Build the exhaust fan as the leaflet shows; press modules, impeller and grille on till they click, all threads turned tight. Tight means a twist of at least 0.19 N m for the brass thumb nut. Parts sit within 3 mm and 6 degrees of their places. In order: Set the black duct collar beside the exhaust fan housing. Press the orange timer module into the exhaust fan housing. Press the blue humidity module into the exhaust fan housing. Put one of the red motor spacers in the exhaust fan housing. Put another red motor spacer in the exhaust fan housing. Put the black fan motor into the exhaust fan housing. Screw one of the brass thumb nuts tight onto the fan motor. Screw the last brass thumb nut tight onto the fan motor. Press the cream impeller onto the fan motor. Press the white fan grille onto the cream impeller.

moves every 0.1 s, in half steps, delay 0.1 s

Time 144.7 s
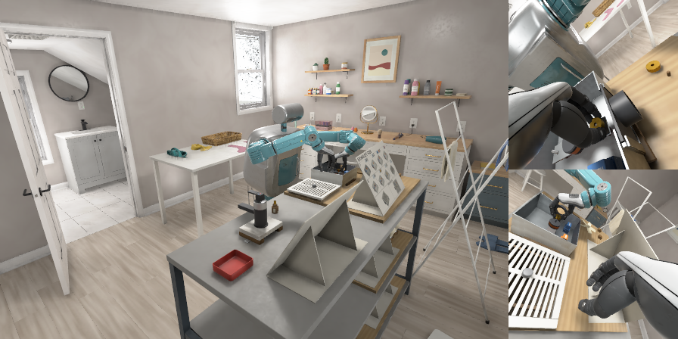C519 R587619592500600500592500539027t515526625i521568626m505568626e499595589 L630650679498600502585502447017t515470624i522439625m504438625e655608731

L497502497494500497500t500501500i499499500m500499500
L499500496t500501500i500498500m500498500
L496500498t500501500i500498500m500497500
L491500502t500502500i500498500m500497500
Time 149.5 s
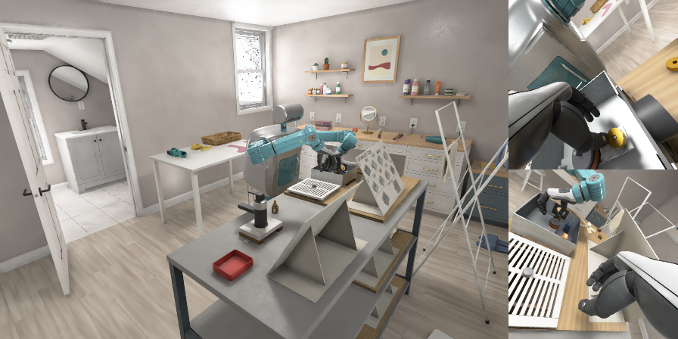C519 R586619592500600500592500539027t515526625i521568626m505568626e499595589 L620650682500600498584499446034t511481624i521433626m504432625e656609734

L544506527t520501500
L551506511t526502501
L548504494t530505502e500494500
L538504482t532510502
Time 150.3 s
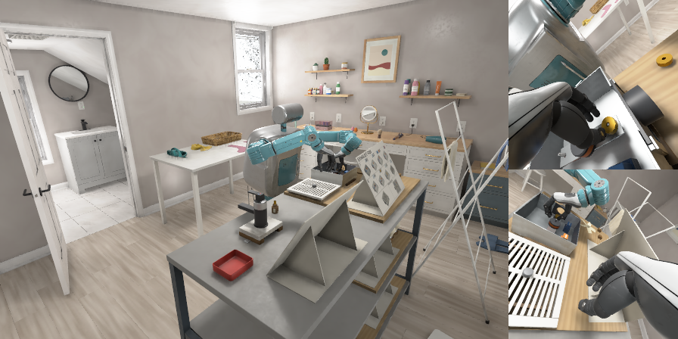C519 R587619592500600500592500539027t515526625i521568626m505568626e500595589 L624651677500600499584500446037t525484625i521433626m504432625e654609729

L476502527t515503497
L484500536t508494498
L501500537t502486500
L519500529t496485501e507496534
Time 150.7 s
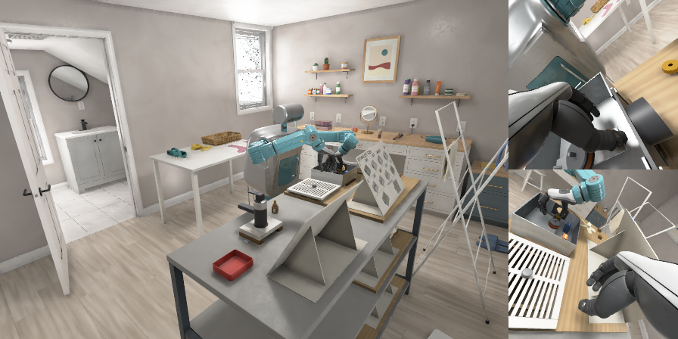C519 R587619592500600500592500539027t515526625i521568626m505568626e500595589 L622651683500600499585500447040t540488622i521433626m504432625e656609735

L532500514t486489502i500499500
L536500494t483493502i500498500m500499500
L526500478t485496501
L513500467t488498501
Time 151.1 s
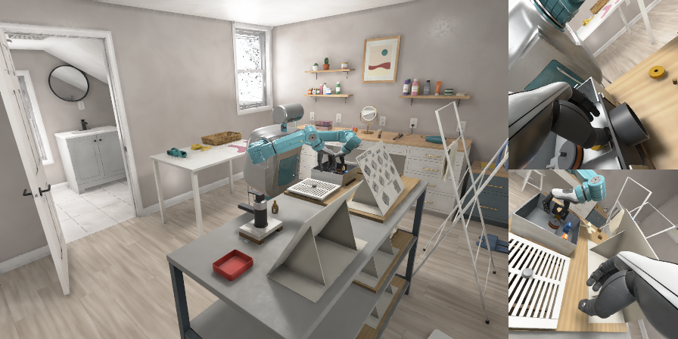C519 R587619592500600500592500539027t515526625i521568626m505568626e499595589 L628651683499600500585500448031t524477624i521431626m504431625e656609736

L506500468t492499500
L505502479t493499500
L507500490t494498500
L506500497t498499500
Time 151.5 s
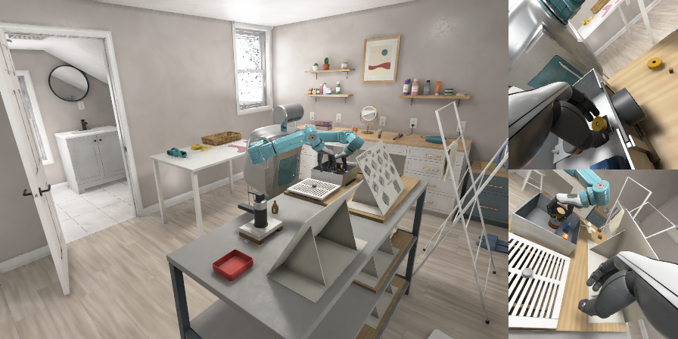C519 R587619592500600500592500539027t515526625i521568626m505568626e499595589 L629651678500600500585500448030t515476624i521431626m504431625e655609731

hold
Lt501500500
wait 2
L496498504
L490498507
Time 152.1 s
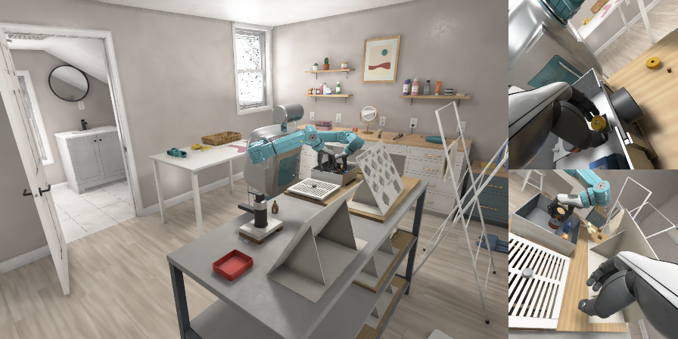C519 R587619592500600500592500539027t515526625i521568626m505568626e499595589 L629651679500600500585500447030t515475625i521431626m504431625e655609731

L480498499
L469498490
L463500496e497494494
L465500513t499495499
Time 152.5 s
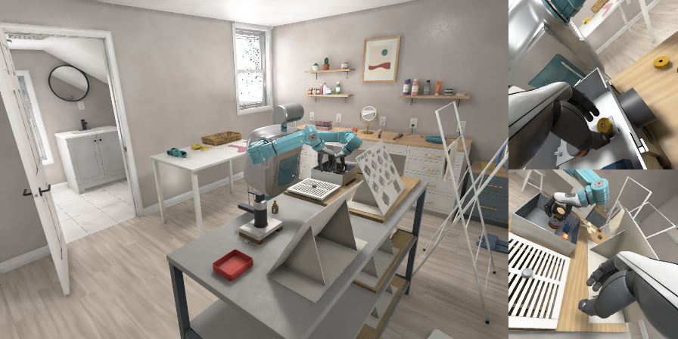C519 R587619592500600500592500539027t515526625i521568626m505568626e499595589 L624651678500600500585500448035t515480625i521431626m504431625e655609730

L478500529t500494499
L494500538t503493499
L514502536t506493499
L531502528t510496500
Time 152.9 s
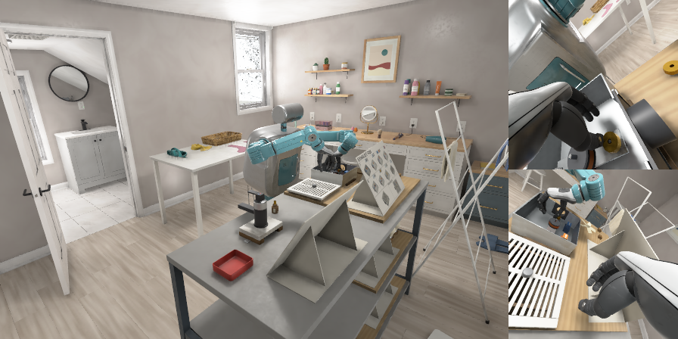C519 R586619592500600500592500539027t515526625i521568626m505568626e499595589 L622650684500600499585500447025t509470623i521431626m504431625e656609735

L539502507t509502501
L537504487t507506502
L522502471t503508502
L506502462t500508502
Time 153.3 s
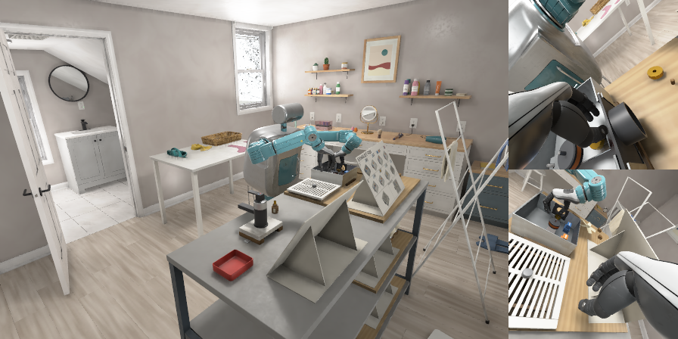C519 R587619592500600500592500539027t515526625i521568626m505568626e499595589 L628651683500600500585500448026t521471624i521431626m504431625e656609735

L486500467t497507501
L471500475t494504500e494494476
L464500493t493501500
L464500511t493496499
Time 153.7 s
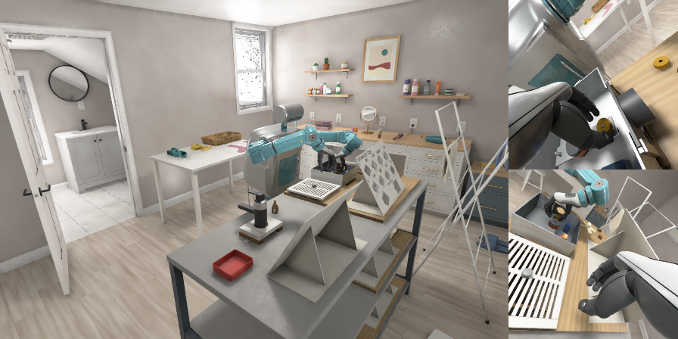C519 R587619592500600500592500539027t515526625i521568626m505568626e499595589 L624651678500600500585500448038t518484625i521431626m504431625e655609730

L476500530t495492499
L493500539t499490499
L514500536t504489499
L530502527t509492500
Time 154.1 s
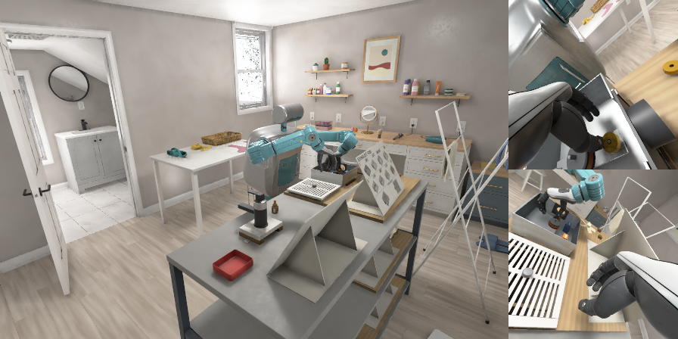C519 R586619592500600500592500539027t515526625i521568626m505568626e499595589 L622651684500600499585500447028t504474623i521431626m504431625e656609735

L541502509t512497501
L540502490t511505502
L525504471t507509502
L506502462t502512502e493492466
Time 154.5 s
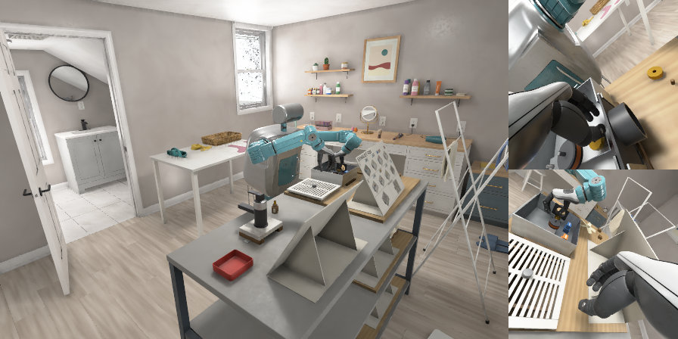C519 R587619592500600500592500539027t515526625i521568626m505568626e499595589 L628651683500600500585500447022t521467623i521431626m504431625e656610735

L486500464t498511502
L471500475t494509501
L464500493t493504501
L464500511t492498500
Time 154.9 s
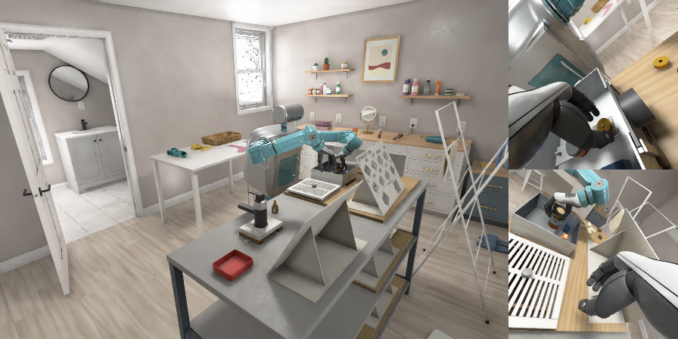C519 R587619592500600500592500539027t515526625i521568626m505568626e499595589 L624651678500600500585500448040t520485625i521431626m504431625e655609730

L476500527t494493499
L491502538t496487499
L510502537t502483499
L524500532t509479499
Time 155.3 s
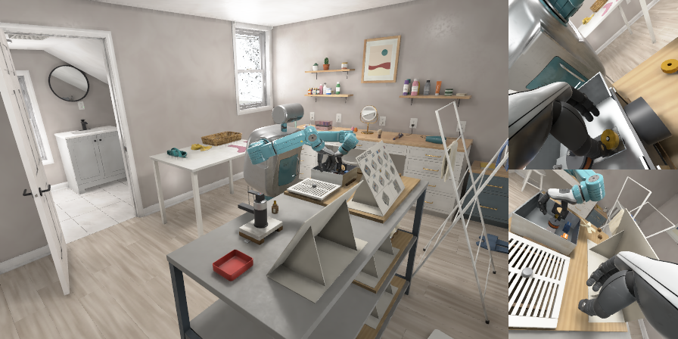C519 R587619592500600500592500539027t515526625i521568626m505568626e499595589 L623651683500600499585499447046t501491623i521431626m504431625e656609735

L532500517t516476499
L534500501t520474499
L526500487t526476499e498492486
L509500478t526477498
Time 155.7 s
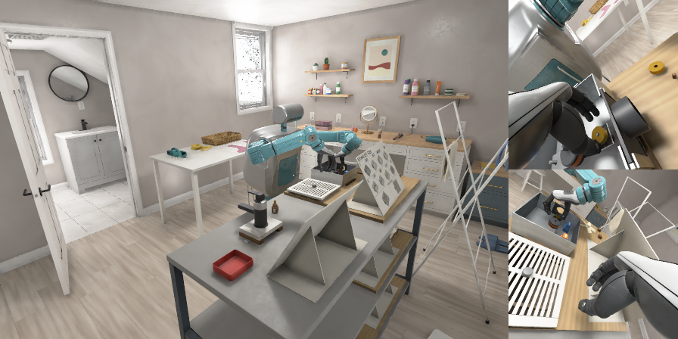C519 R587619592500600500592500539027t515526625i521568626m505568626e499595589 L629651682500600499585500447034t507480624i521431626m504431625e656609734

L484500474t520478496
L468500477t511483495
L458500495t504484495
L454500515t500484496
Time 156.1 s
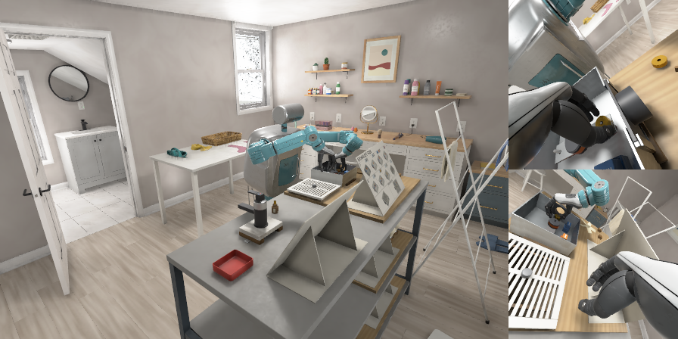C519 R587619592500600500592500539027t515526625i521568626m505568626e500595589 L626651678501600500585499448034t531479624i521431626m504431625e655609730

L462500532t496479496
L477500543t493472495
L498500542t491466494
L522500526t489478494e504496529
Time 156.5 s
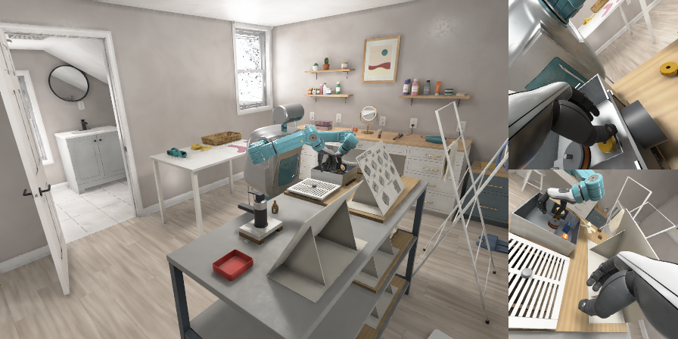C519 R586619592500600500592500539027t515526625i521568626m505568626e499595589 L622651685500600499585499447017t527463621i521431626m504431625e656610736

L539502505t489507502
L539502486t491516505
L523500468t493518505
L507500461
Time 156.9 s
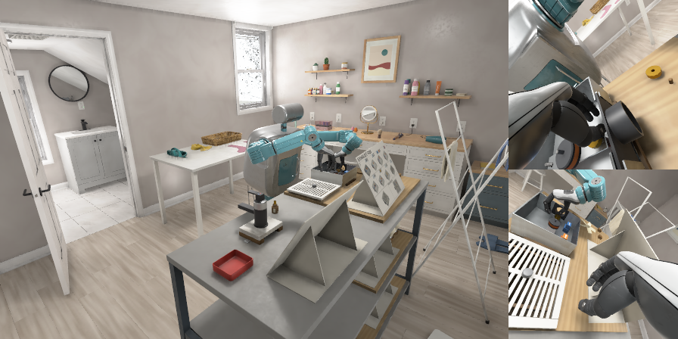C519 R587619592500600500592500539027t515526625i521568626m505568626e499595589 L629651683500600500585500448025t518470624i521431626m504431625e656609735

L501500469t497507501
L504500483t496504500
Lt498502500
Lt500499500
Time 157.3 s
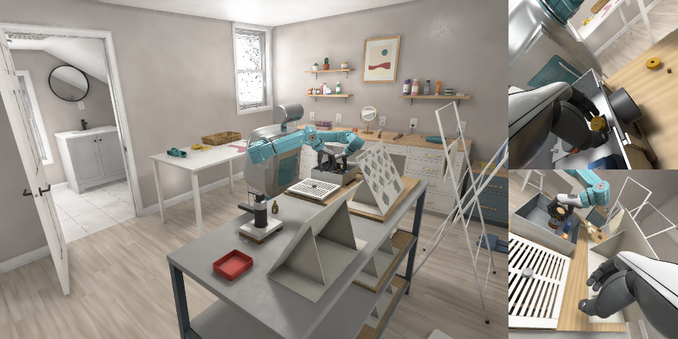C519 R587619592500600500592500539027t515526625i521568626m505568626e499595589 L630651679500600500585500447031t514477624i521431626m504431625e655609731

hold
hold
L500498500t500495500i500506500m500504500
L499496501t500495500
Lt500495500i500506500m500504500
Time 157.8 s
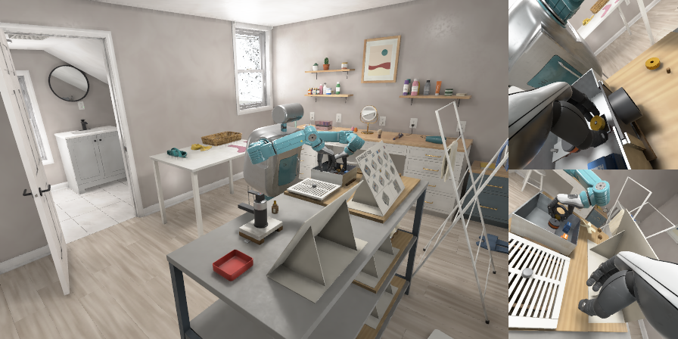C519 R587619592500600500592500539027t515526625i521568626m505568626e499595589 L630651679500600500585500447024t515473624i521434626m504433625e655609732

Lt500495500i500501499m500505500
Lt500501500
Lm500505500
Lt501494498i500504499m500501499
